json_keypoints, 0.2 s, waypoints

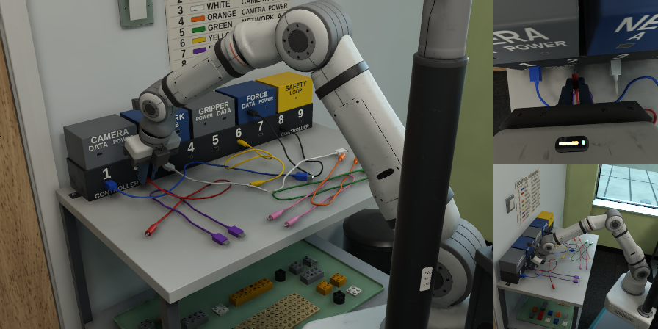R 597 394 39, 40 17 -90, 38 -92 0, 11. Camera -541 491 574, 87 -26 -42, -29 -96 -2
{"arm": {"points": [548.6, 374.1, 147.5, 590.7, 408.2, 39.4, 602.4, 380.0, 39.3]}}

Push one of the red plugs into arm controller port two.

{"arm": {"points": [556.0, 376.8, 148.2, 600.1, 406.0, 40.1, 607.7, 387.5, 40.0]}}
